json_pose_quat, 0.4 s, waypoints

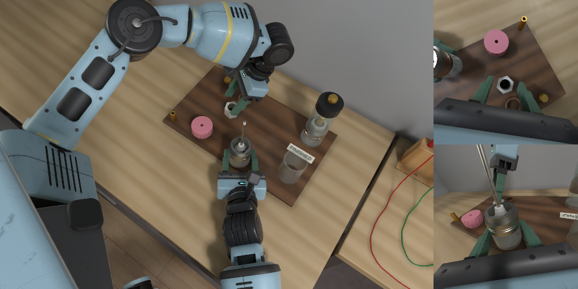R 486 296 37, 33 91 -26, 94 -34 0, 57. L 519 438 65, -42 4 -91, 11 99 -1, 52. Base. Camera 310 -16 774, 16 43 -89, 94 -33 1
{"right": {"position": [0.486, 0.296, 0.037], "rotation": [0.347, -0.651, -0.456, -0.498], "gripper": 0.057}, "left": {"position": [0.519, 0.438, 0.065], "rotation": [0.215, -0.057, -0.975, -0.008], "gripper": 0.052}, "base": [0.000, 0.000, 0.000]}

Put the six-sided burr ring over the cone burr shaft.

{"right": {"rotation": [0.347, -0.651, -0.456, -0.497], "gripper": 0.046}, "left": {"position": [0.519, 0.439, 0.045], "rotation": [0.215, -0.063, -0.974, -0.010]}}
